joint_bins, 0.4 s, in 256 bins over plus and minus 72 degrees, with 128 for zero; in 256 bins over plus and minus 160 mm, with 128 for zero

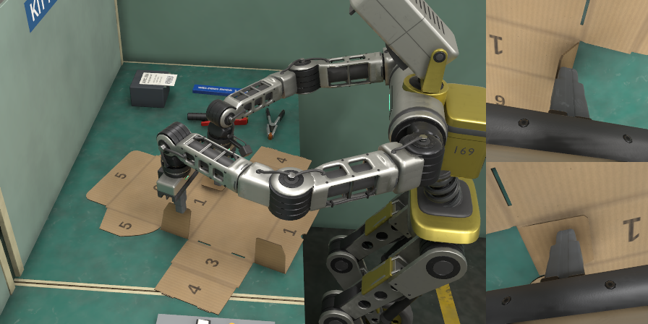R joints 78 -5 -83 51 -102 85 -113, 524 58 23, 1 6 -100, 22 97 6, 0. L joints 86 36 -82 61 88 -92 12, 569 261 92, -1 -7 -100, 22 97 -7, 0. Torso joints 348. Base. Camera 237 1261 1028, 14 -78 -60, -98 -20 3

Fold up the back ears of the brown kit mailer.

134 140 132 147 132 137 134 2 132 129 127 126 130 125 126 0 129 128 128 128
